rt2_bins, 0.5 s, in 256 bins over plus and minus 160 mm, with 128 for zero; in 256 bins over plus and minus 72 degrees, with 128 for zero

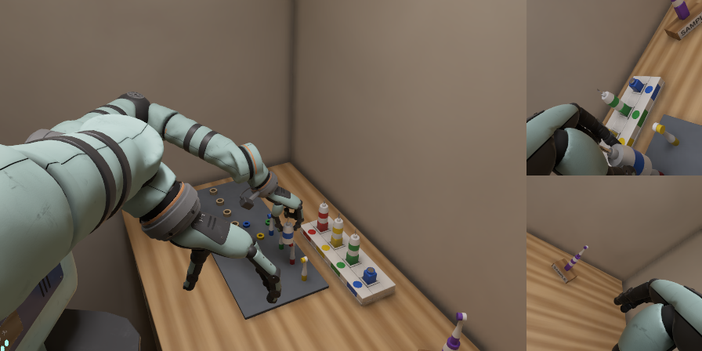R 341 34 1205, 0 0 -100, 100 0 0, 81, tips 13 -10 103, 18 89 104, 3 90 105. L 391 466 940, 0 0 -100, -98 -17 0, 11, tips 13 -23 104, 13 -56 105, 5 -37 53. Base. Camera 423 -310 1586, -9 84 -54, 99 10 -2

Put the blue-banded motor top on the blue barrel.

0 128 128 128 128 128 128 0 128 128 128 128 128 128 128 128 128 178 116 127 128 129 165 255 128 128 128 128 128 128 128 128 128 128 128 128
